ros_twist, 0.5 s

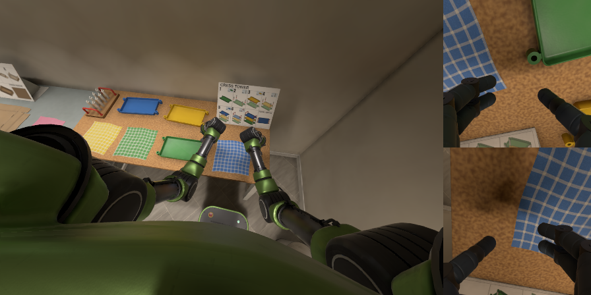R 571 -90 108, 12 3 -99, -41 91 -2, 50, tips 0 -34 145, 12 33 147, -12 33 147. L 583 207 110, 13 0 -99, 29 96 3, 49, tips 0 34 145, 12 -33 147, -12 -33 147. Base. Camera 97 15 962, 45 10 -89, 22 -97 0

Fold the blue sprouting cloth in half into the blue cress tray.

right_twist: {linear: {x: -0.017, y: 0.004, z: -0.011}, angular: {x: -0.06, y: 0.06, z: 0.67}}
right_gripper: {position: 0.050}
right_thumb: {thumb_x: 0.000, thumb_y: 0.000, thumb_z: 0.000}
right_index: {index_x: 0.000, index_y: 0.000, index_z: 0.000}
right_middle: {middle_x: 0.000, middle_y: 0.000, middle_z: 0.000}
left_twist: {linear: {x: -0.030, y: -0.025, z: -0.013}, angular: {x: 0.05, y: 0.06, z: -0.62}}
left_gripper: {position: 0.050}
left_thumb: {thumb_x: 0.000, thumb_y: 0.000, thumb_z: 0.000}
left_index: {index_x: 0.000, index_y: 0.000, index_z: 0.000}
left_middle: {middle_x: 0.000, middle_y: 0.000, middle_z: 0.000}
cmd_vel: {linear: {x: 0.000, y: 0.000}, angular: {z: 0.000}}
